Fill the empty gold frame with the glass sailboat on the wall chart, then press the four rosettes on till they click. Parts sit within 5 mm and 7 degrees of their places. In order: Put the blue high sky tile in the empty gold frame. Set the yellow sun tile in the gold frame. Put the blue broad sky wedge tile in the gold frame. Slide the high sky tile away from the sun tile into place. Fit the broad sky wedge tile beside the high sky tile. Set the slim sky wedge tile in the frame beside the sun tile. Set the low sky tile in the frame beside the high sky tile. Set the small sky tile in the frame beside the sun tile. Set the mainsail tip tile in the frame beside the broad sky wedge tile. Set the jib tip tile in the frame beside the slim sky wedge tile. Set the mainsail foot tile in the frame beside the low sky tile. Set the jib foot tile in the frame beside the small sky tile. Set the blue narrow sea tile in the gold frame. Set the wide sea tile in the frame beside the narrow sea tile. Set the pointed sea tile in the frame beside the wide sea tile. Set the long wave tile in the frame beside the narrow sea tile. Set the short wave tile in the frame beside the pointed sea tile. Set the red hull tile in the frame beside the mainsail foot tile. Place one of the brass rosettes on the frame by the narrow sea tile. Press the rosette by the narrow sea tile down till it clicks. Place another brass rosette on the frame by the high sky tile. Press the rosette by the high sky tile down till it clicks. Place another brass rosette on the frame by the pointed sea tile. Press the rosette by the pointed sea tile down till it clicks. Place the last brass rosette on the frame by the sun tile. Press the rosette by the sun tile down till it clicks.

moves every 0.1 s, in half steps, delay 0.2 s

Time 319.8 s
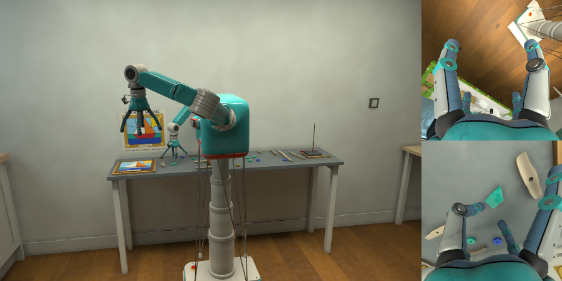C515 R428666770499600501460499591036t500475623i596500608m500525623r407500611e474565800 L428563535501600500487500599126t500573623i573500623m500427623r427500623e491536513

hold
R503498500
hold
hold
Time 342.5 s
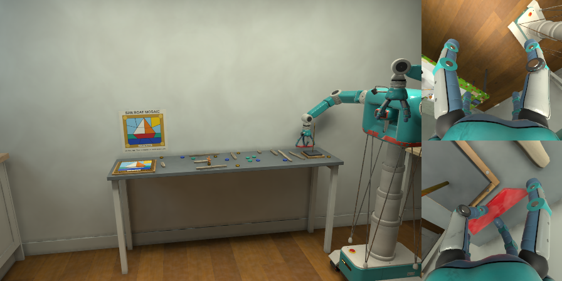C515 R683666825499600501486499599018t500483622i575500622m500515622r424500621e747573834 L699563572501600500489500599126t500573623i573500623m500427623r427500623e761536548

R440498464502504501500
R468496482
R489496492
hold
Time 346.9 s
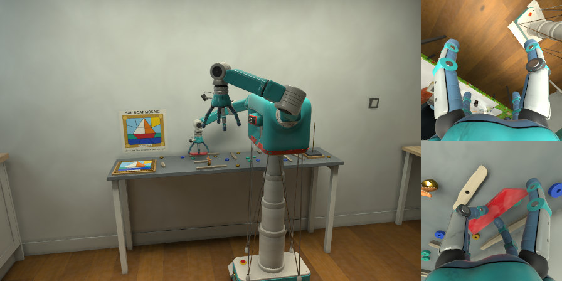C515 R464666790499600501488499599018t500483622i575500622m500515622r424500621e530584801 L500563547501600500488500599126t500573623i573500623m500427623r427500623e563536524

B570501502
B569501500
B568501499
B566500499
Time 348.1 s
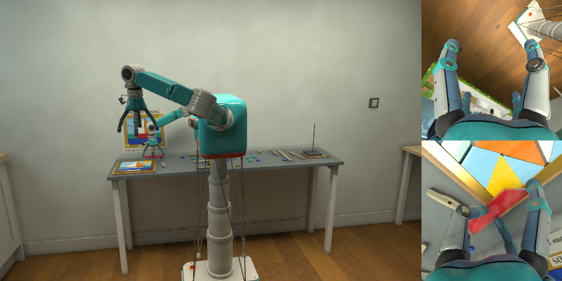C515 R384666779499600501487499599018t500483622i575500622m500515622r424500621e454584791 L422563536501600500487500599126t500573623i573500623m500427623r427500623e488536514

B539500501
B537500501
B533500501
B529500501
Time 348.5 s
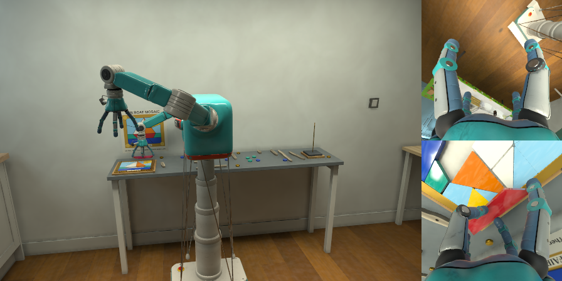C515 R366666777499600501487499599018t500483622i575500622m500515622r424500621e435584789 L405563533501600500487500599126t500573623i573500623m500427623r427500623e470536511

B525500501
B521500501
B517500501
B514500501
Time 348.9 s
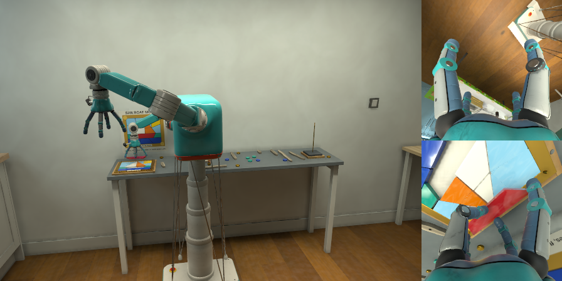C515 R353666775499600501487499599018t500483622i575500622m500515622r424500621e420584786 L392563531501600500487500599126t500573623i573500623m500427623r427500623e455536509

B510500501
B505500501
hold
hold
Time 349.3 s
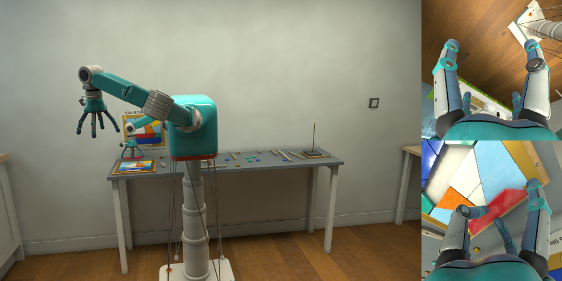C515 R349666774499600501487499599018t500483622i575500622m500515622r424500621e416584786 L387564531501600500487500599126t500573623i573500623m500427623r427500623e451536509

hold
hold
hold
hold
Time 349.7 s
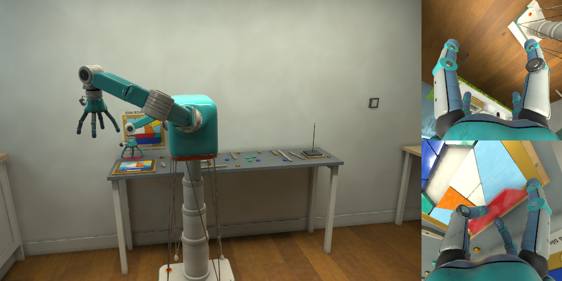C515 R349666774499600501487499599018t500483622i575500622m500515622r424500621e416584786 L387563531501600500487500599126t500573623i573500623m500427623r427500623e450536509

R507496487 B500500500
R511498468
R519498440
R526498415
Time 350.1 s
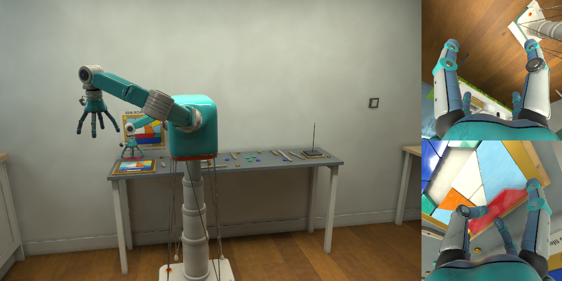C515 R350666772499600501487499599018t500483622i575500622m500515622r424500621e416584786 L387563531501600500487500599126t500573623i573500623m500427623r427500623e450536509

R529498405
R526498408
R520496431
R514496456
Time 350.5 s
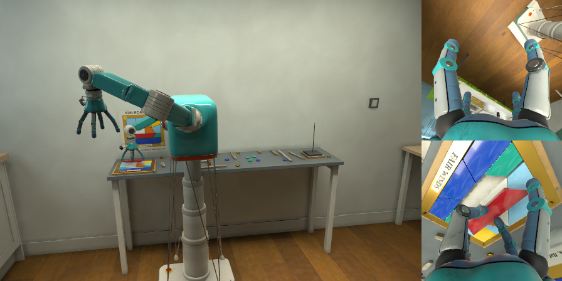C515 R355666752499600502487498599018t500483622i575500622m500515622r424500621e415587785 L387563531501600500487500599126t500573623i573500623m500427623r427500623e450536509

R508498479
hold
hold
R502496501
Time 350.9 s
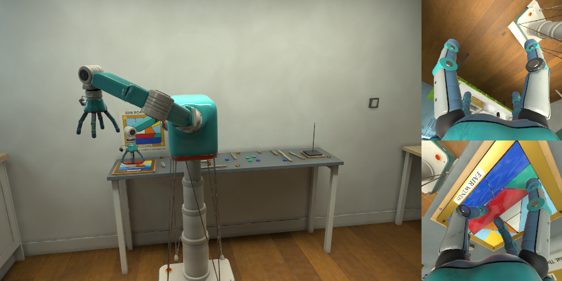C515 R357666746499600502487498599018t500483622i575500622m500515622r424500621e414588784 L387563531501600500487500599126t500573623i573500623m500427623r427500623e450536509

hold
hold
hold
R507508510
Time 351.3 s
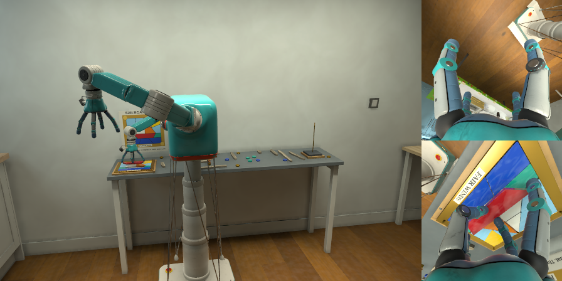C515 R357666746499600501487499599018t500483622i575500622m500515622r424500621e414588784 L387563531501600500487500599126t500573623i573500623m500427623r427500623e450536509

R514520518
R513526517
R506524509
R503514502
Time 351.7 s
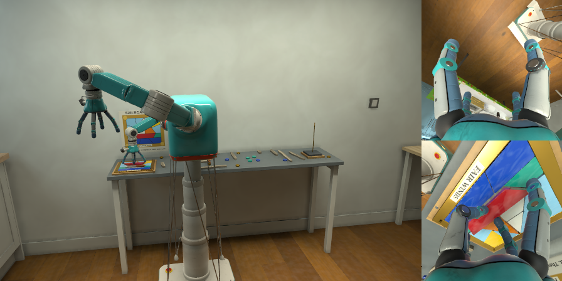C515 R359669749499600501487499599018t500483622i575500622m500515622r424500621e416589785 L387563531501600500487500599126t500573623i573500623m500427623r427500623e450536509

hold
hold
hold
hold
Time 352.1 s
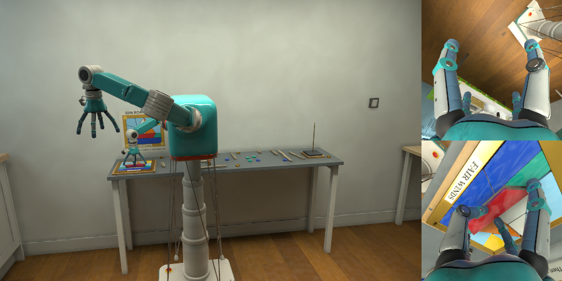C515 R359672749499600501487498599018t500483622i575500622m500515622r424500621e416590784 L387563531501600500487500599126t500573623i573500623m500427623r427500623e450536509

hold
hold
R500498500500502500500
R500502500
